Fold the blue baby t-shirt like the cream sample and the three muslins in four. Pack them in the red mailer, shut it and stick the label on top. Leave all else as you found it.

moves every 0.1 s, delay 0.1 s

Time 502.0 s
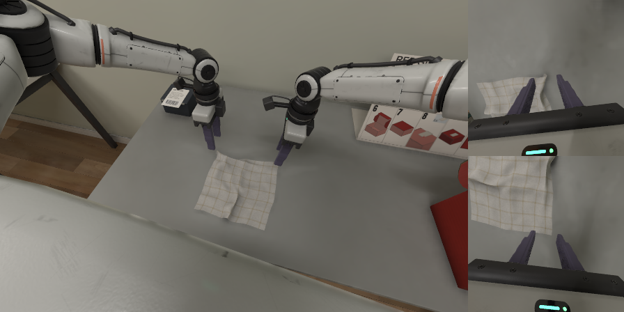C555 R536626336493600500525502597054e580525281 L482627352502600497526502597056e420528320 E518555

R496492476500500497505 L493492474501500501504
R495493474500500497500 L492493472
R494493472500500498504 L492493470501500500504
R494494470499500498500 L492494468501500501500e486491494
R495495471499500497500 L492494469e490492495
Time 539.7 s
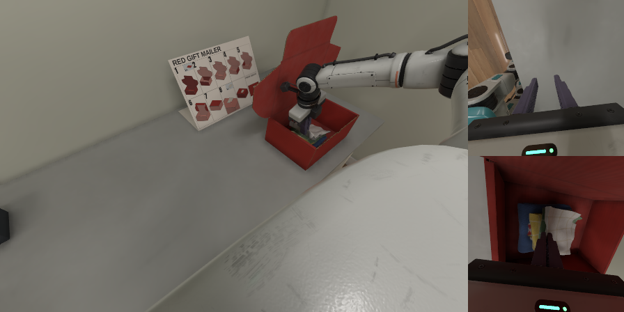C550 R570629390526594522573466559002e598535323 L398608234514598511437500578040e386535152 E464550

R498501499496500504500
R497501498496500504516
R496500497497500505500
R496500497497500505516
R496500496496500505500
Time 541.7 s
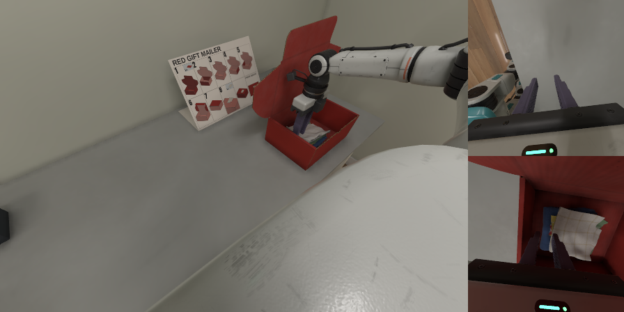C550 R561625382499600500577500563028e600535322 L398608234514598511437500578040e386535152 E464550

R500478498501500498500
R499476498501500498500
R499474497
R499472496500500499500
R499469496501500498500
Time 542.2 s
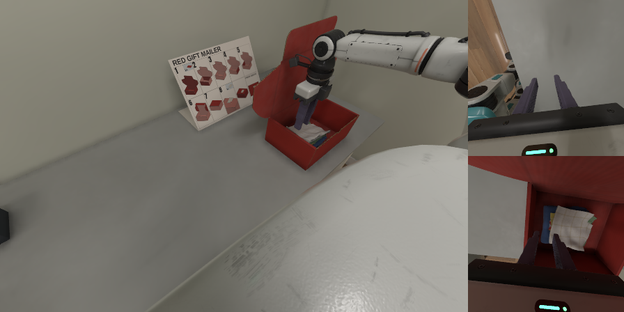C550 R560612381502600502578497563032e603534319 L398608234514598511437500578040e386535152 E464550

R499470497
R500482497500500499500
R500494499
R500500500500500500505
hold
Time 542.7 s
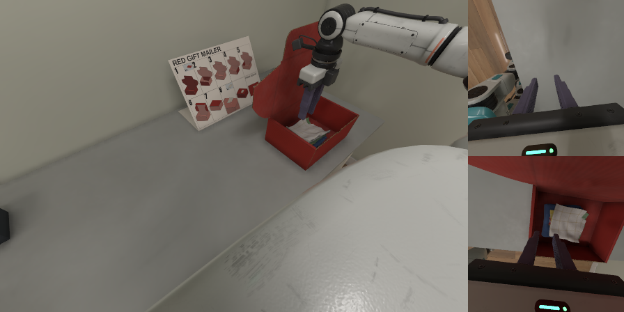C550 R560601380504600504577495563032e604532318 L398608234514598511437500578040e386535152 E464550

R500500500
hold
R500500500500500500497
hold
hold
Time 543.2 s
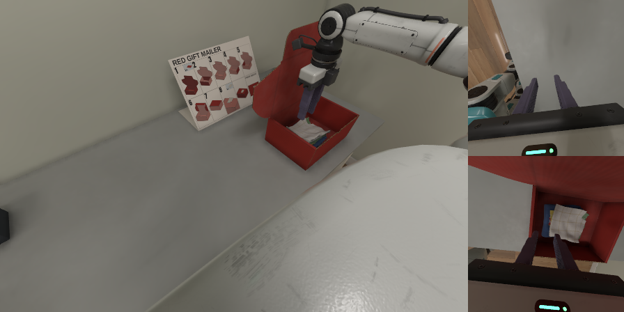C550 R560601380503600504577495563037e604533318 L398608234514598511437500578040e386535152 E464550

R498490499501506499500
R496481498502513499500
R494477497502516499500
R494478496502516499503
R493478496502516500500
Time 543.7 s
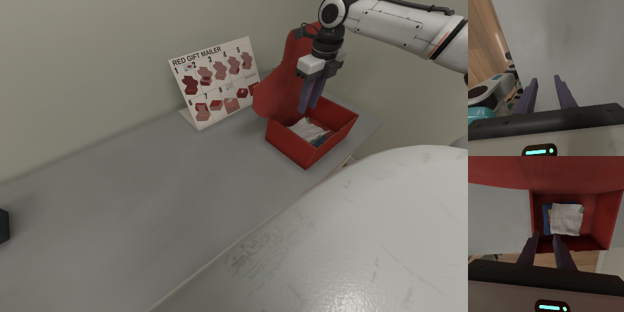C550 R558593379506600506588492547034e604532318 L398608234514598511437500578040e386535152 E464550

R492479496502516500504e496491502
R491480496502516499500
R490481496503516499506
R490482496502516499500
R490482496502516499500
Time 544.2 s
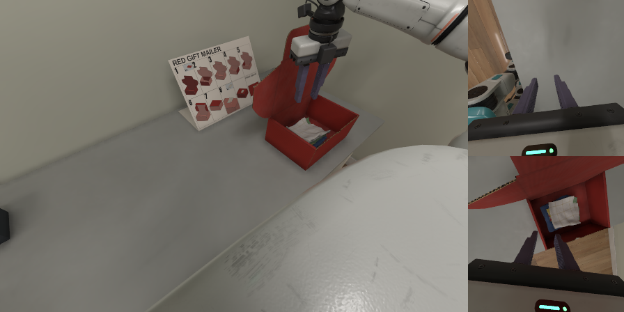C550 R554582377509599509598490518040e602528320 L398608234514598511437500578040e386535152 E464550

R488482496504516499500
R486482496506516499500
R482482497506516499500
R480482497506517498505
R478482498506517498500
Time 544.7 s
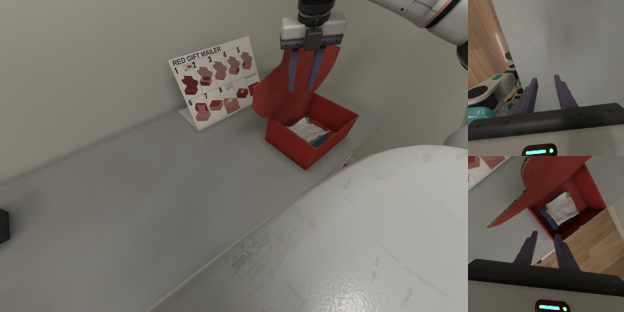C550 R546572375514598514598488487040e597524323 L398608234514598511437500578040e386535152 E464550

R477483499506516499503
R476485500507516499500
R476488500507517499500
R477491501506517499500
R479494502506516499500e476486507
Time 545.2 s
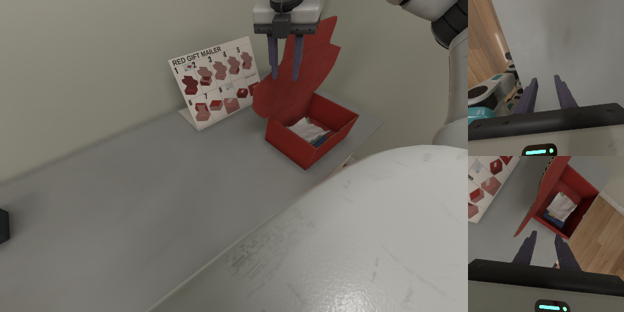C550 R533564374523595520588489455043e585517329 L398608234514598511437500578040e386535152 E464550

R480498504506514499500e477485505
R480499505507513500500e479485503
R481500506507513501500e479489503
R481499507507512501500
R481500508506512501500
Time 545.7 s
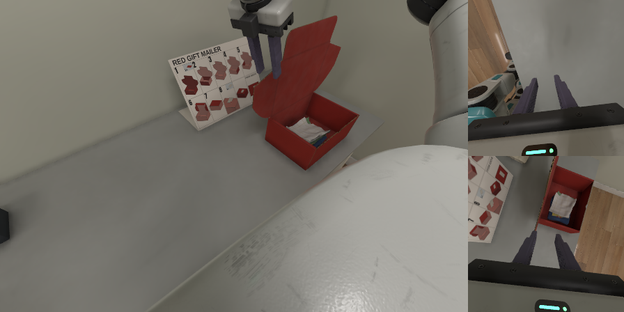C550 R522562377529592525573495432043e573510332 L398608234514598511437500578040e386535152 E464550

R482500508506512501500
R489500505504507500500
hold
hold
hold
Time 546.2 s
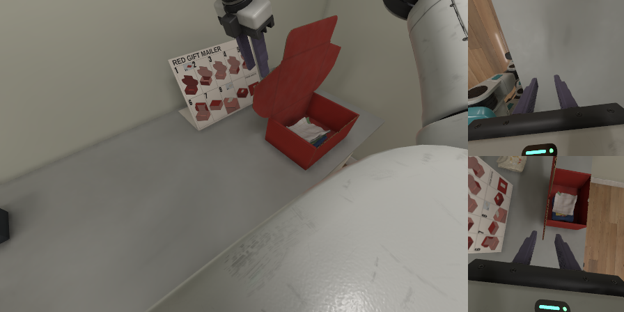C550 R516562379533591527563500423043e564508333 L398607234514598511437500578040e386535152 E464550

R502506503500500500496
R504511505500500500492
R506514506
R505513505500500500487
R505513505
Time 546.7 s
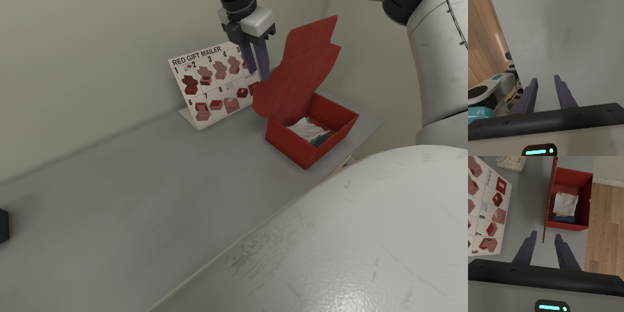C550 R518567381533591527563500423040e565510334 L398607234514598511437500578040e386535152 E464550

R505513505500500500496
R505513505
R505513505500500500496
R504513505
R504512505
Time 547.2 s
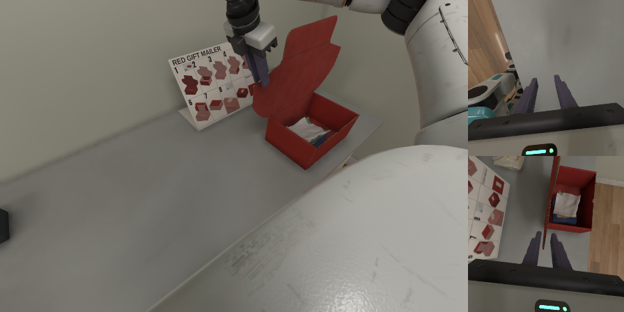C550 R521574384533591526563500422022e567514334 L398607234514598511437500578040e386535152 E464550

R503507504
hold
R500500500
R500500499500500500489
hold
R500500500
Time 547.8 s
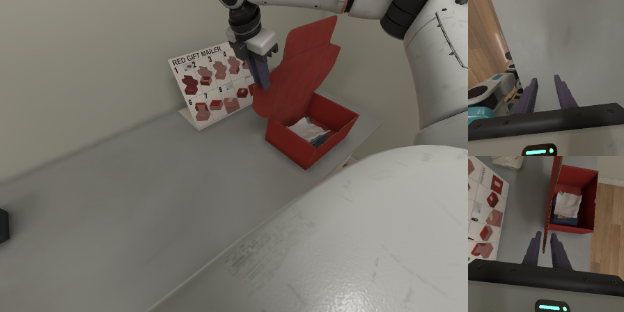C550 R522576385533591526563500422022e568515335 L398607234514598511437500578040e386535152 E464550

hold
R500500500500500500489
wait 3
R500500500500500500500
hold
hold
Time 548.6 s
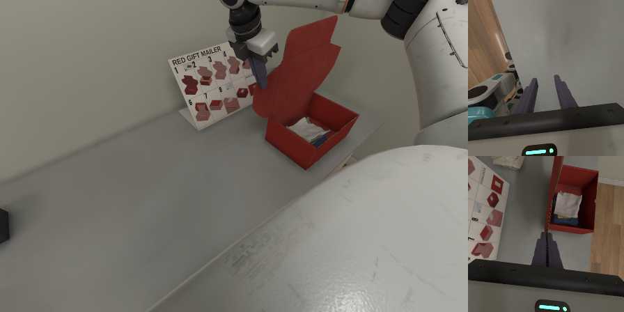C550 R522576385532591527563500423002e568515335 L398607234514598511437500578040e386535152 E464550

hold
R501500499500498500500
R502500498500496500500e506497498
R503500497500494500500
R504500496500491500500
R505500495500489500500
R506500495500487500500
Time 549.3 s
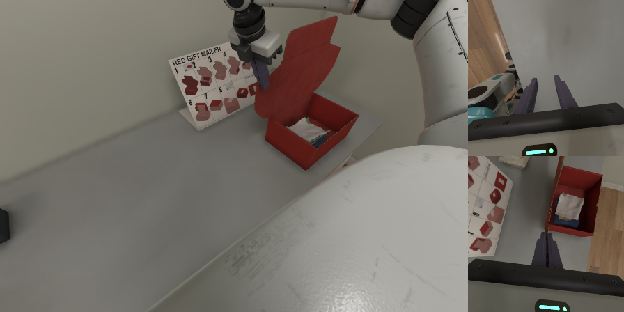C550 R523577384529591531572501431002e574515333 L398608234514598511437500578040e386535152 E464550

R506500495500486500500
R506500495500486500500
R507500496500486500500
R508500496499486499500
R507500496500486499500
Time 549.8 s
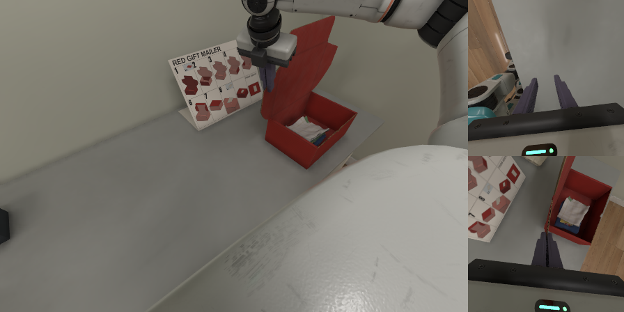C550 R527577381520591537587501451002e585518329 L398608234514598511437500578040e386535152 E464550

R506500497500487500500
R504500499500492500500
R502500500500497500500
hold
hold
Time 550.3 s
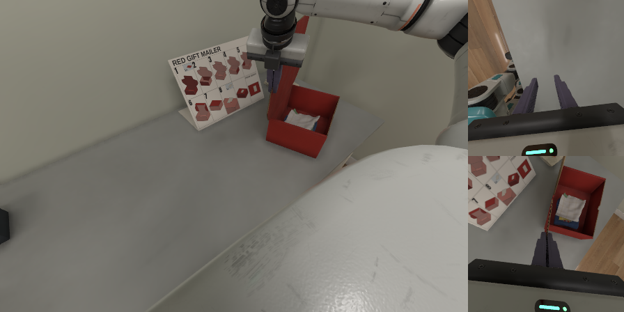C550 R529577380515591540594500465002e589520327 L398608234514598511437500578040e386535152 E464550

hold
hold
hold
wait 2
R498500501500503500500
R497500501500506500500
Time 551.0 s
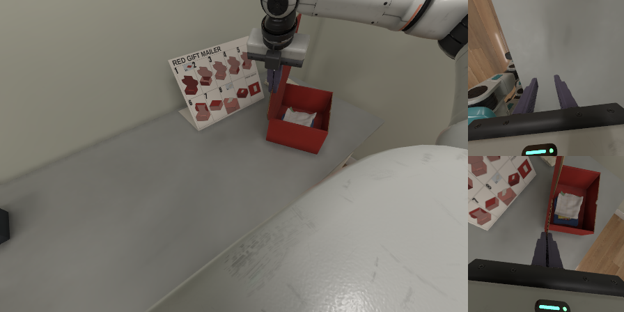C550 R529577380514591540594501465002e590520327 L398608234514598511437500578040e386535152 E464550

R495500502500509500500e487492505
R494500503500511500500
R493500503500513500500
R493500504500514500500
R493500505500514500500
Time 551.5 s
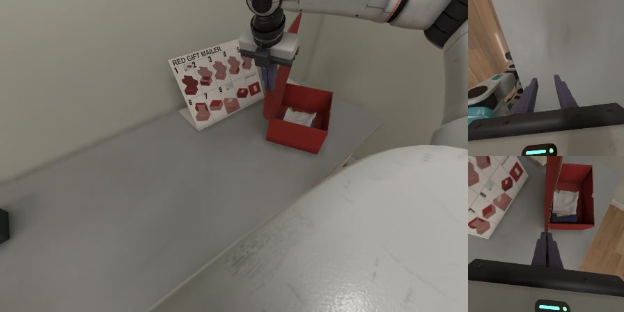C550 R526576381521591536586500449002e582517330 L398608234514598511437500578040e386535152 E464550

R494500505500514500500
R494500505500514500500
R495500505500514500500
R495500505500512500500
R496500504500510500500
